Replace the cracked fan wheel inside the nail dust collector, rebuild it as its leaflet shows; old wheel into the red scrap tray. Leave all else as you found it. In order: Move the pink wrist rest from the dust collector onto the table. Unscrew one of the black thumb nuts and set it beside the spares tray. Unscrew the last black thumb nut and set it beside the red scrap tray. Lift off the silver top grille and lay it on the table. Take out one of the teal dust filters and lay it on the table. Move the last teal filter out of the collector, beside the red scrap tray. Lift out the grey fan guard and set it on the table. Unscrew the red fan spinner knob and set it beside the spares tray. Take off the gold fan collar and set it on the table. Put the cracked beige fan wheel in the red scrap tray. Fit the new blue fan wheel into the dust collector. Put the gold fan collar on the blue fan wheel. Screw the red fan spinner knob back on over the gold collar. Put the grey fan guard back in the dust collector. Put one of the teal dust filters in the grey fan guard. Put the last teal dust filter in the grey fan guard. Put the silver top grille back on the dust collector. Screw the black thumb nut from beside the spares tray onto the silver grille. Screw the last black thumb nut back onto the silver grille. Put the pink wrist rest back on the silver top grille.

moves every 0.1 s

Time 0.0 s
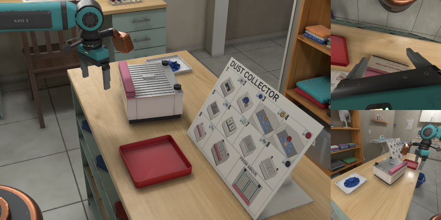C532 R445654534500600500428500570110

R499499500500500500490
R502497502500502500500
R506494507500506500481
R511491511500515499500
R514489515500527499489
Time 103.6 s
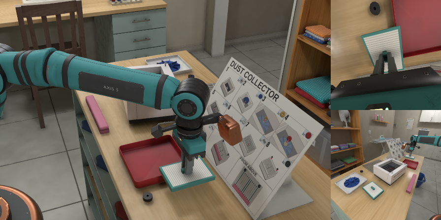C532 R520679447499600501462499592011

R503531485
R500527494
R499521498
R499512499
hold
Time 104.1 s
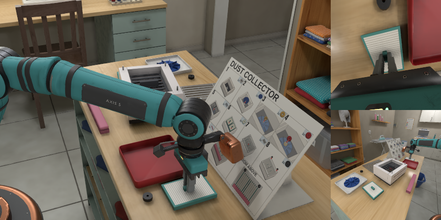C532 R521689443500600500461500592011

hold
hold
R499499500500500500521
hold
hold
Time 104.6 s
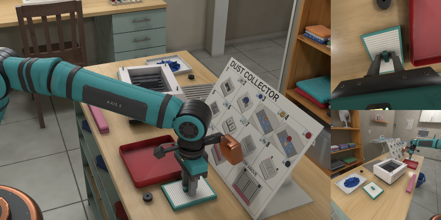C532 R521690443500600500461500592032

hold
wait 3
R498491500
R498483502
R496469511
R493460524
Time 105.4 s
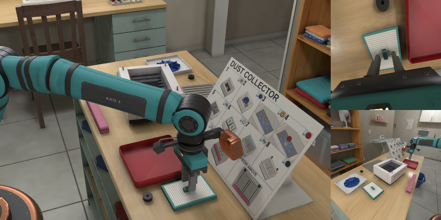C532 R520684445500600500461500592032

R487458544500501500500
R482460562500502500500
R478467575500503500500
R477472582500504500500
R476475584500504500500
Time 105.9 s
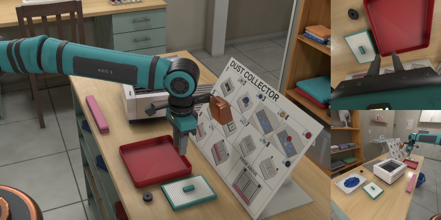C532 R514671469500600500464500593032

R476477584500504500500
R476477585501504500500
R476477585501504500500
R476479585501504500500
R475480586501505500500
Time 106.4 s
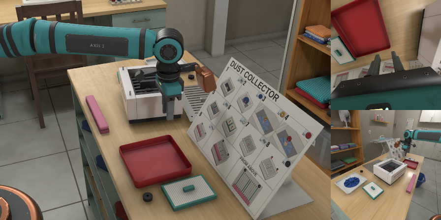C532 R505663502500600500469500595032

R475483586501505500500
R475484587501505500500
R476488587501504500500
R476491587500504500500
R476493585500503500500
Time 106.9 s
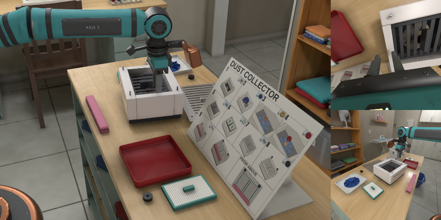C532 R496659535500600499475501597032

R477496582501503500500
R479497572501502500500
R482498560
R487498544501501500500
R491498530
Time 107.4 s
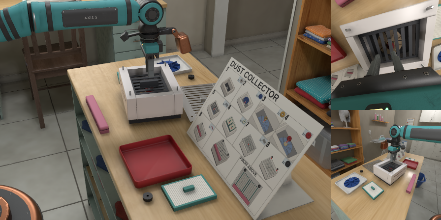C532 R489658559500600500478500597032

R494499517
R496499509
hold
hold
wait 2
R499503500
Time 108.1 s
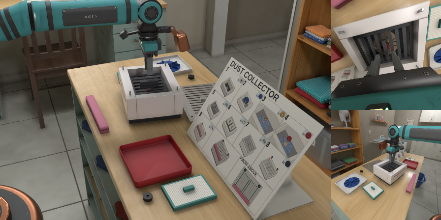C532 R488658563500600500478500597032

R499509500
R499519500
R499526500
R499527500
R498524500
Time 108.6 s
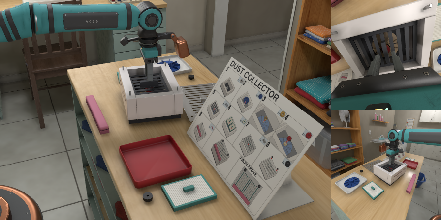C532 R488665563500600500478500597032

R498518500
R498513500
R499508500
hold
hold
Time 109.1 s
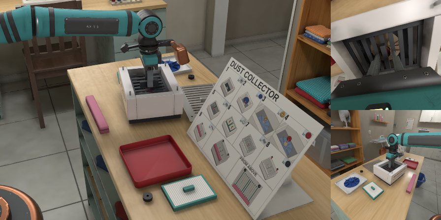C532 R488671563500600500478500597032

hold
R498498500500500500468
hold
hold
hold
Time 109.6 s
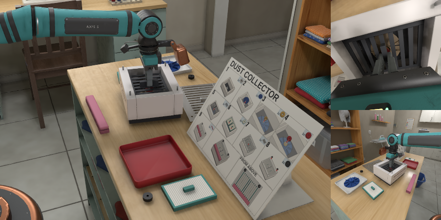C532 R488671563500600500478500597011

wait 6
R498492500
R498486500
R498478500
R499474500
R499468500
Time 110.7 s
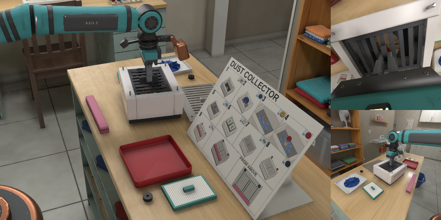C532 R488665563500600500478500597011

R497464501
R489460507
R478460515
R459468529
R442479542
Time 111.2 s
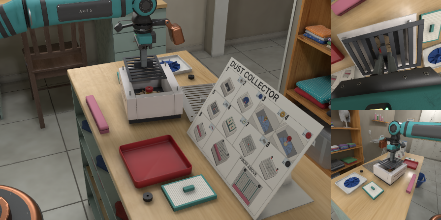C532 R481652568500600500478500598011

R429491550
R424499555
R422503555500500500500
R422505555
R424505554
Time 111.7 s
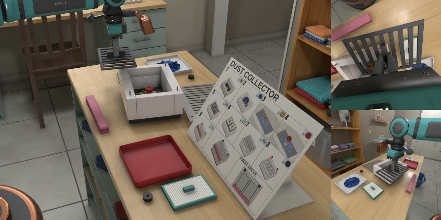C532 R453652588500600499478501597011

R429507551
R441513543
R454524533
R469544522
R481562513
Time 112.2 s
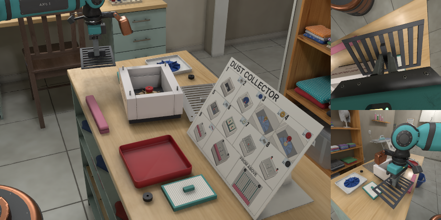C532 R433661602500600499478501597011

R489572507
R493572503
R496560501
R497547500
R498532500
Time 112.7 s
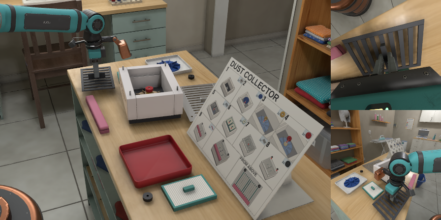C532 R431686604500600500478500597011

R499522499
R499512499
R499506499
hold
hold
hold
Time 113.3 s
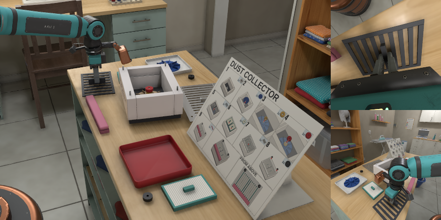C532 R431690604500600500478500597011

hold
hold
R500499499
hold
hold
R500499499500500500521
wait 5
R499492500
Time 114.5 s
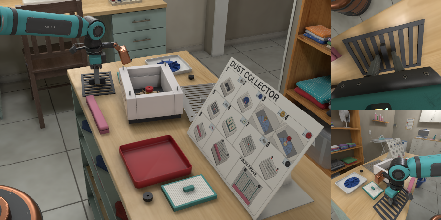C532 R431690604500600500478500597032

R500483499500500500503
R503467497500503500500
R507454493500508500500
R515448488500519500500
R521449483500531500505
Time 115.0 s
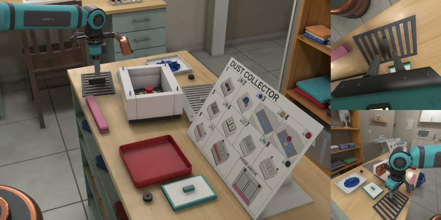C532 R434677602500600500488500599040

R526456480500540500500
R528463479500546500500
R528468479500548500500
R527470478500549500505
R528472478500548500500
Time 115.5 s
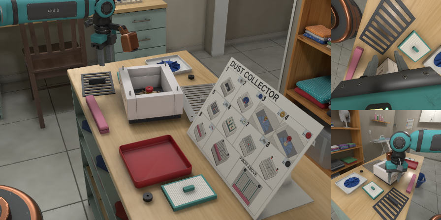C532 R445663594500600501547500588045

R529475477499548500500
R531482476499548500500
R533490475499549500500
R534495474500549500500
R534497473500549500500
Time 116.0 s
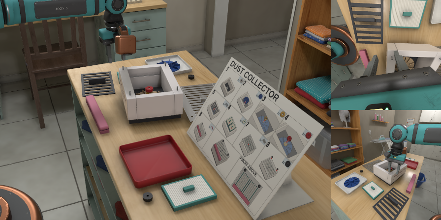C532 R457658585500600501591500541045

R535498473500549500500
R535499473499549500500
R535499473499549500500
R536499473499549500500
R537499472500548500500
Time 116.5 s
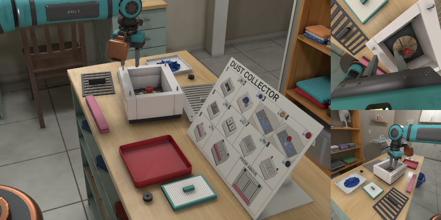C532 R471658575500600500597500477045

R539499470500546500500
R539499470500539500500
R538499471500530500500
R531498476499519499500
R522498483499510499500
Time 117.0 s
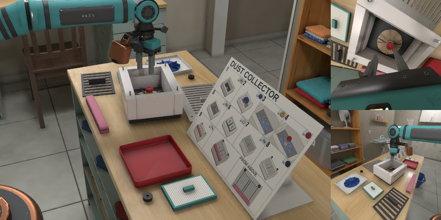C532 R486658564500600500578500437045

R511498490
hold
R501499498
R500499499500500500500
hold
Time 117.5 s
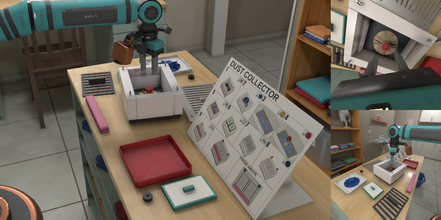C532 R488658562500600500576500435045

hold
R498506500
R498516500
R498530501
R499539501
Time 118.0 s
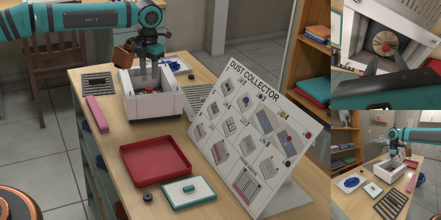C532 R488664563500600500576500435045

R499541500
R499537500
R498529500
R498521500
R498513500
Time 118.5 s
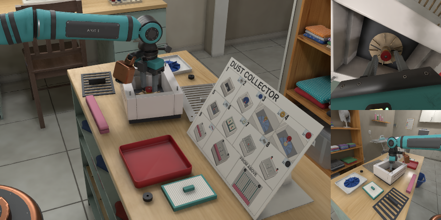C532 R488677563500600500576500435045

hold
hold
R499499500
R499498500500500500460
R499498500500500500460
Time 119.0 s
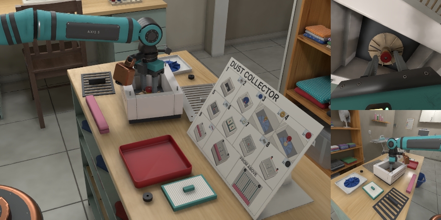C532 R488678563500600500576500435032

R499498500500500500460
R499499500500500500490
R499499500500500500490
R499499500500500500490
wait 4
R499498500500477500500
R499498500500454500500
R499498500500434500500
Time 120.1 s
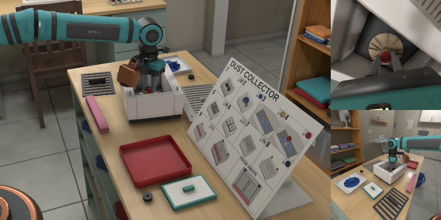C532 R488678563499600500590501457028

R499498500500425499500
R499498499500422499500
R499498500500422499500
R499498500500422499500
R499498500500422500500
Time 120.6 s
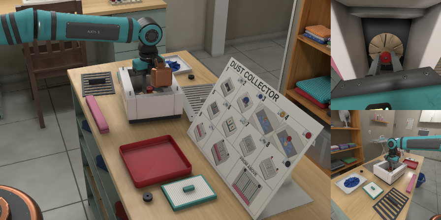C532 R488678563500600500584500555028

R499498500500422500500
R499498500500422500500
R499498500500422500500
R499498500500422500500
R499498500500422500500
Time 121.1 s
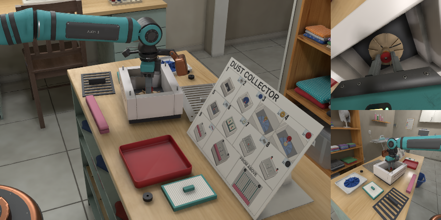C532 R488678563500600500495500600028

R500498500500422500500
R500498500500422500500
R500498500500422500500
R499498500500422500500
R499498500500422500500
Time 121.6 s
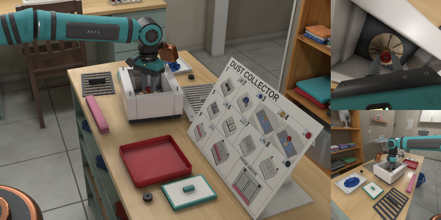C532 R488678562500600500411500546028

R499498500500422500500
R499498501500422500500
R499498501500422500500
R499498501500422500500
R499498501500422500500
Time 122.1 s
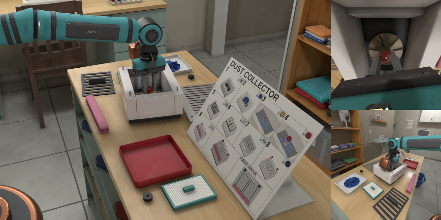C532 R488678562500600500415500447028

R499498500500425500510
R499498500500445500500
R499498500500467500500
hold
R498499500500500500500
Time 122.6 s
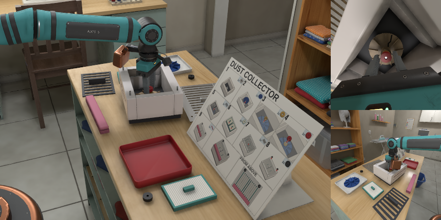C532 R488677563500600500459500409038

R498499500500522500500
R498499500500546500500
R499499500500565500500
R499499500500574500500
R499499500500577500500
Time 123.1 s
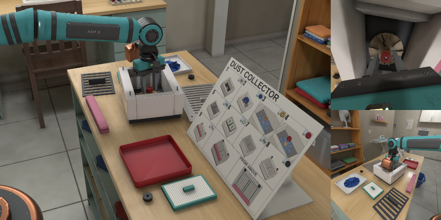C532 R488678563500600500412500453038

R498498500500578500500
R498498500500578499500
R498498500500578499500
R499498500500578499500
R499498500500578499500
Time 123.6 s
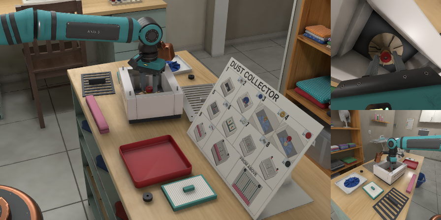C532 R488678563500600500415500552038

R499499500500578500500
R499499500500578500500
R498499500500578500500
R499498500500578499500
R498498500500578499500
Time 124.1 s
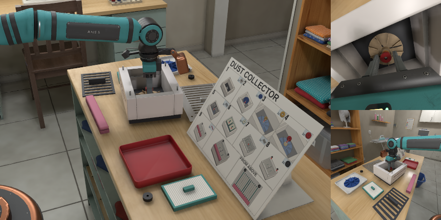C532 R488678563500600500502500600038

R499498500500578500500
R499499500500578500500
R499499500500578500500
R499499500499578500500
R498498500499578500500
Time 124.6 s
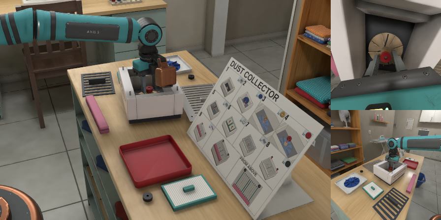C532 R488678563500600500587499549038

R499498500500578501500
R499499500500578501500
R499499500500578500500
R499499500500574500500
R498498500500555500500
